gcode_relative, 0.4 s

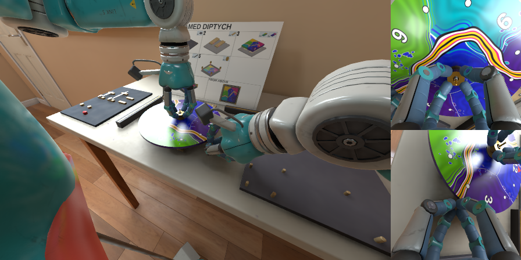R 324 167 896, 12 69 -71, 99 -16 1, 5, tips 0 -9 123, 9 0 124, 0 9 123, -9 0 123. L 342 296 921, -1 0 -100, -19 98 0, 20, tips 0 16 123, 16 0 123, 0 -17 122, -17 0 122. Base. Head 42 39. Camera 140 57 1107, 58 52 -63, 67 -74 0

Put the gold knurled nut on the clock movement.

T1 G91 G1 X0.0 Y0.0 Z0.0 A0.0 B0.0 C0.0 S4.5
T1 M100 (index) -1.0 0.0 -0.8
T2 G91 G1 X0.1 Y0.1 Z-3.5 A0.0 B0.0 C0.0 S5.1
